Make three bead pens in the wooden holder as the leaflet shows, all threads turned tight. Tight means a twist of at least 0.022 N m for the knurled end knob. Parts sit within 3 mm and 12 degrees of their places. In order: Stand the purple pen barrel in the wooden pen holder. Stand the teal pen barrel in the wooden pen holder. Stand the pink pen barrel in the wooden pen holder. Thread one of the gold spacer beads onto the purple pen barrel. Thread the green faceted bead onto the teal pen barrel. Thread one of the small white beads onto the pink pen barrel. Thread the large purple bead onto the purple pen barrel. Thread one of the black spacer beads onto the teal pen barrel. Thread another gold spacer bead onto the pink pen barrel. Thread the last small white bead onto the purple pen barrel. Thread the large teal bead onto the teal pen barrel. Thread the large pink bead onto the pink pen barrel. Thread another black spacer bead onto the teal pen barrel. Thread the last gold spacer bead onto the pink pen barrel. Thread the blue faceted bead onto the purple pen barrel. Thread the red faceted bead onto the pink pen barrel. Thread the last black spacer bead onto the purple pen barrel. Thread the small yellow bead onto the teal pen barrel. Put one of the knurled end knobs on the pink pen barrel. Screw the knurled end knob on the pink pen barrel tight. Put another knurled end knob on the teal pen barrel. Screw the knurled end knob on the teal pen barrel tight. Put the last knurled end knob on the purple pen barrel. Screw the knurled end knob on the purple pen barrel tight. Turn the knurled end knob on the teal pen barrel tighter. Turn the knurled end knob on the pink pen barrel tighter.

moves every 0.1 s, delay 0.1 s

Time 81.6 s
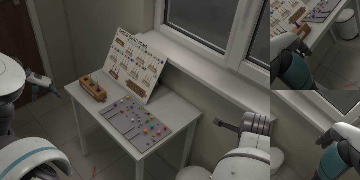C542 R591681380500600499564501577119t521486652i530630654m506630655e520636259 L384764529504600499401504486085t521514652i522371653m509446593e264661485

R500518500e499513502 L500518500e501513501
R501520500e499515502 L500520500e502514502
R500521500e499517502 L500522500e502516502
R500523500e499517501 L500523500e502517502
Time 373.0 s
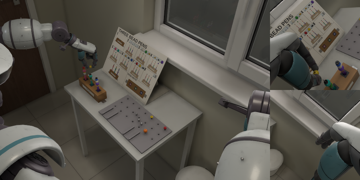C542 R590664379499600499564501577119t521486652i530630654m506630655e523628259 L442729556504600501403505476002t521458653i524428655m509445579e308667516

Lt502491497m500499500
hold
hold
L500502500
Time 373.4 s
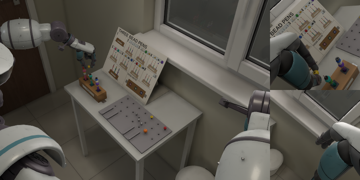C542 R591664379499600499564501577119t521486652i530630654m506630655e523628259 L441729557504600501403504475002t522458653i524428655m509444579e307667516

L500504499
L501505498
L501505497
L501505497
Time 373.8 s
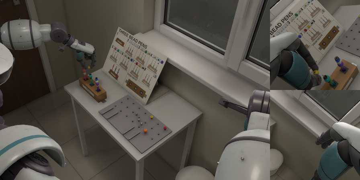C542 R591664379499600499564501577119t521486652i530630654m506630655e523628259 L441730557504600501403504475002t522458653i524428655m509444579e307667516

L501505497
L501505498
L501505498
L501505499
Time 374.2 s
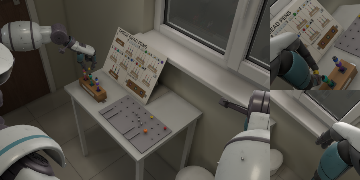C542 R591664379499600499564501577119t521486652i530630654m506630655e523628259 L442733555504600501403504475002t522458653i524428655m509444579e307668516

L500504500
L500503500
L500502500
L500502500
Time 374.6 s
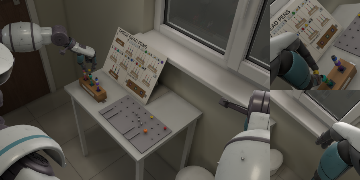C542 R591664379499600499564501577119t521486652i530630654m506630655e523628259 L442734555504600501403504475002t522458653i524428655m509444579e307668516

L500502500
L500502500
L500502500
L500503500
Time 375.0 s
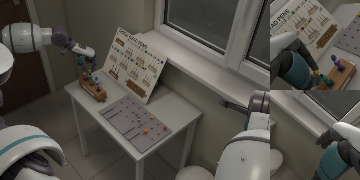C542 R591664379499600499564501577119t521486652i530630654m506630655e523628259 L442735555504600501403504475002t522458653i524428655m509444579e307669516

L500503500
L500503500
L500503500
hold
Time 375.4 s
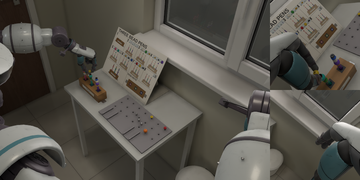C542 R591664379499600499564501577119t521486652i530630654m506630655e523628259 L442736555504600501403504475002t522458653i524428655m509444579e307669515

L500501500
Lt502492498
hold
L500501500
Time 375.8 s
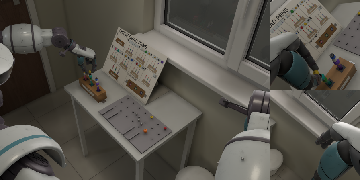C542 R591664379499600499564501577119t521486652i530630654m506630655e523628259 L442737555504600501403504475002t522458653i524428655m509444579e308669515

L501505500
L501509500t502493498i501506498
L500508500t500498499i500502499
Lt500501500i500499500
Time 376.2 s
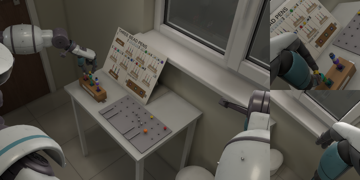C542 R591664379499600499564501577119t521486652i530630654m506630655e523628259 L442739555504600501403504475002t522458653i524428655m509444579e308670516

L500500500
Lt500501500i500499500
Lt500501500i500499500
Lt500503500i499497500
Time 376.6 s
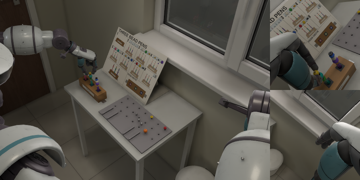C542 R591664379499600499564501577119t521486652i530630654m506630655e523628259 L442739555504600501403504475005t522460653i524426655m509444579e308670515

Lt500503500i499497500
Li499496500m500500502
Lt500501500m500502505
Li500498500m500502509
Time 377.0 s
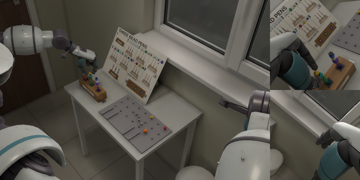C542 R591664379499600499564501577119t521486652i530630654m506630655e523628259 L442739555504600501403504475009t522463653i523423655m509444579e308670515

Lm500501505
Lm500500503
Lm500500503
hold
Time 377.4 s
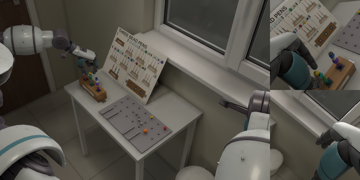C542 R591664379499600499564501577119t521486652i530630654m506630655e523628259 L442739555504600501403504475010t522463653i523421655m509446586e308670515

L500498500m499500506
L500489500m499500503e500493501
L501480498m500500503
L509477489
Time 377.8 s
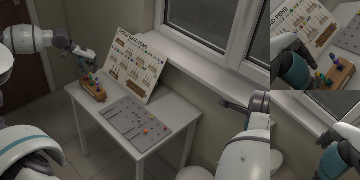C542 R591664379499600499564501577119t521486652i530630654m506630655e523628259 L442737555504600501403504475009t522463653i523421655m508446592e308669516

L518483477500499500500
L527493467m500499501
L531504461500498501500e520504508
L533510458500498501500
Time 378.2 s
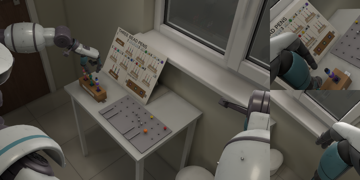C542 R591664379499600499564501577119t521486652i530630654m506630655e523628259 L450731545504600501403504474010t522463653i523421655m509446593e311668517

L534509458500498500500
L534510461500498500500
L536514463500498500500e534513508
L538518466500498500500e538515507
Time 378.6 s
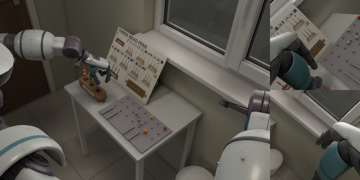C542 R591664379499600499564501577119t521486652i530630654m506630655e523628259 L464735529503600501404503471010t522463653i523421655m509445593e321672520

L541520470500498499500e540519505
L542523475500498500500e543521504
L542526478500498500500e545521502
L542526481500498500500e545521500
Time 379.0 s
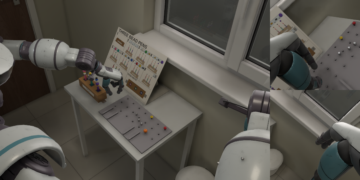C542 R591664379499600499564502577119t521486652i530630654m506630655e523628259 L480744517503600501405503468010t522463653i523421655m509445593e338679522

L543527483501497499500e544522497
L543528484
L541526484501498499500
L533521487
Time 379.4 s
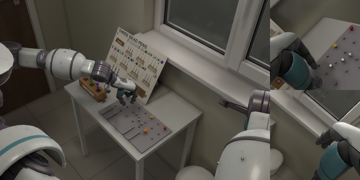C542 R591664379499600499564502577119t521486652i530630654m506630655e523628259 L496754511503600501406503465010t522463653i523421655m509445593e357688521

L524516491500498500500
L512508496
L504502499
hold
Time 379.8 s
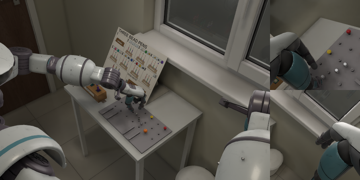C542 R591664379499600499564501577119t521486652i530630654m506630655e523628259 L506761506503600501407503463010t522463653i523421655m509445593e368694519

hold
L500507499501500499500e500501500
L502513498
L502517498
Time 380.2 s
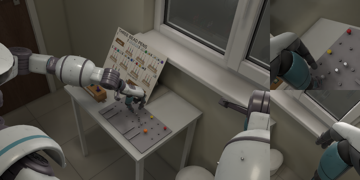C542 R591664379499600499564501577119t521486652i530630654m506630655e523628259 L506762506504600502407504463010t522463653i523421655m509445593e368694519

L501515499
L499515499
L500513500
L500508500
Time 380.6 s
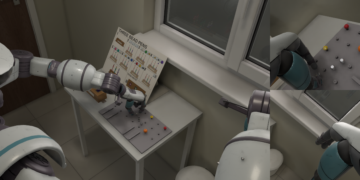C542 R591664379499600499564501577119t521486652i530630654m506630655e523628259 L507768506504600502407504463010t522463653i523421655m509445593e368697518

L500503500
hold
Li500502500
Lt499496500i500505500
Li500505500
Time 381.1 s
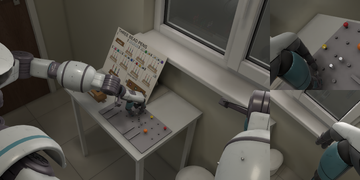C542 R591664379499600499564501577119t521486652i530630654m506630655e523628259 L507770506504600502407504463009t522463653i523422655m509445593e368698517

Li501506500
Lt500497500i501506500
Lt500497500i500506500
Lt500497500i500506500
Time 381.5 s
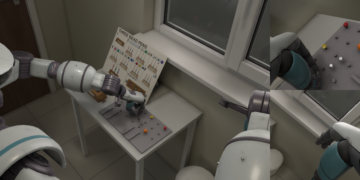C542 R591664379499600499564501577119t521486652i530630654m506630655e523628259 L507770506504600502407504463002t521459653i524428655m509445593e368698517

Lt500499500i500503499m500500499
Lt501496498i501506497m500500497
Lt501492497i502509496m500501496
Lt501491497m500501496
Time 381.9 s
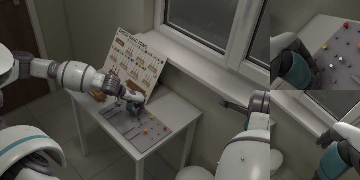C542 R591664379499600499564501577119t521486652i530630654m506630655e523628259 L507770506504600502407504463001t521459653i524430655m509445591e368698517

Lt501491498m500500496
Lm500500496
Lm500500496
Lm500500496
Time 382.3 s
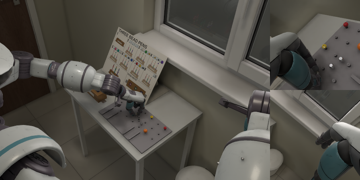C542 R591664379499600499564501577119t521486652i530630654m506630655e523628259 L507770506504600502407504463000t521458653i525431655m509446586e368698517

hold
L500499500m500500496
L500497500
L500494500m500500497
